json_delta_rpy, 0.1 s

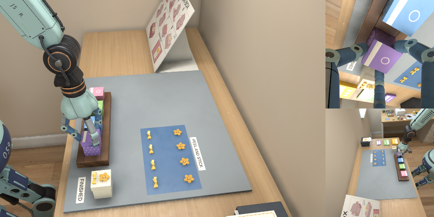R 351 -99 90, 7 -9 -99, 99 -10 8, 50, tips 0 -28 146, 30 17 146, -32 18 147. Base. Camera 442 -677 673, 15 74 -66, 98 -20 1

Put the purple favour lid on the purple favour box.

{"arm": {"position": {"x": 0.0, "y": -0.3, "z": -1.6}, "rotation": {"roll": 1.4, "pitch": 1.2, "yaw": 0.0}, "grip": 0.24}}
